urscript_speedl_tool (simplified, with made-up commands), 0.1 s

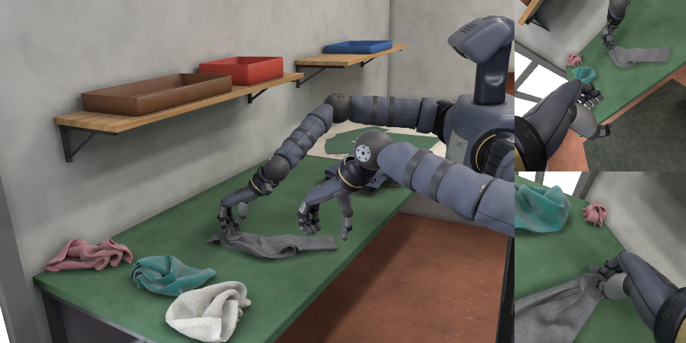R -107 605 1285, -17 98 1, -98 -17 7, 0, tips 16 47 121, 19 62 126, 3 55 125, -13 51 122, -28 54 110. L 127 454 933, 0 100 0, 77 0 -64, 52, tips 15 -13 124, 21 -80 125, 4 -80 125, -13 -81 122, -27 -83 109. Base. Camera 647, -2 32 95, 100 5 0

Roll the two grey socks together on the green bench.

right: speedl(in_tool([-0.014, 0.028, -0.014, 0.11, 0.00, 0.35]), a=5)
right: rq_move(255)
right: set_thumb([0.000, 0.000, 0.000])
right: set_index([0.000, 0.000, 0.000])
right: set_middle([0.000, 0.000, 0.000])
right: set_ring([0.000, 0.000, 0.000])
right: set_little([0.000, 0.000, 0.000])
left: speedl(in_tool([0.000, 0.000, 0.000, 0.00, 0.00, 0.00]), a=5)
left: rq_move(117)
left: set_thumb([0.000, 0.000, 0.000])
left: set_index([0.000, 0.000, 0.000])
left: set_middle([0.000, 0.000, 0.000])
left: set_ring([0.000, 0.000, 0.000])
left: set_little([0.000, 0.000, 0.000])
set_base([0.000, 0.000, 0.00])
